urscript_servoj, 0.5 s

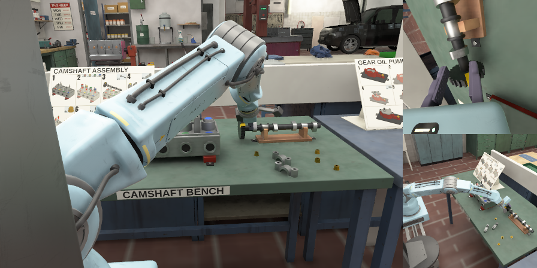R joints 45 67 33 60 -56 28 -93, 753 -382 72, 59 -23 -77, -79 1 -61, 36. Torso joints 502. Base. Camera -208 -170 395, 94 -4 -34, -5 -100 -2
servoj([0.7768, 1.1634, 0.5812, 1.0511, -0.9825, 0.4823, -1.6174])
rq_move(126)
set_torso([0.502])
set_base([0.000, 0.000, 0.0000])

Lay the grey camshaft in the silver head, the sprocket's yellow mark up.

servoj([0.7290, 1.2725, 0.6019, 0.8778, -0.9773, 0.5542, -1.7115])
